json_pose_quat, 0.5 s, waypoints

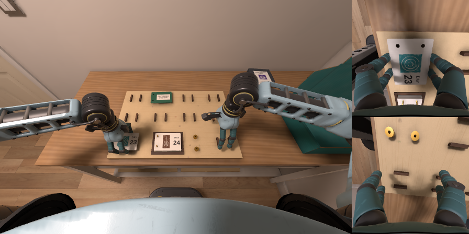R 362 -173 85, 0 0 -100, 99 14 0, 112, tips 19 -65 131, 19 65 131, -19 66 131, -19 -66 131. L 334 216 42, 0 0 -100, 100 1 0, 72, tips 19 44 131, 19 -44 131, -19 -44 131, -19 45 131. Base. Head 0 56. Camera 124 0 536, 56 0 -83, 0 -100 0
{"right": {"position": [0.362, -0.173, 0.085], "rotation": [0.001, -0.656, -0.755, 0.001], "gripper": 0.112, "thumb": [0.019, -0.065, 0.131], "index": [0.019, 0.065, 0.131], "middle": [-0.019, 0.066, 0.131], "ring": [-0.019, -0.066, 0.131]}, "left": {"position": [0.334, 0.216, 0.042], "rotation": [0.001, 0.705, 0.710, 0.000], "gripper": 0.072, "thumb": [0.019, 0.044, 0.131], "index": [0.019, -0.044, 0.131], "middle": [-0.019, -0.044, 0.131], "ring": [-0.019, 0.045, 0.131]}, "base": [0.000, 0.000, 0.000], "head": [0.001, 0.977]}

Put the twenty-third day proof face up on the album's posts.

{"right": {"rotation": [0.000, -0.657, -0.754, 0.001], "thumb": [0.019, -0.066, 0.131], "index": [0.019, 0.066, 0.131]}, "left": {"position": [0.335, 0.156, 0.068], "gripper": 0.057, "thumb": [0.019, 0.036, 0.131], "index": [0.019, -0.031, 0.131], "middle": [-0.019, -0.033, 0.131], "ring": [-0.019, 0.032, 0.132]}}
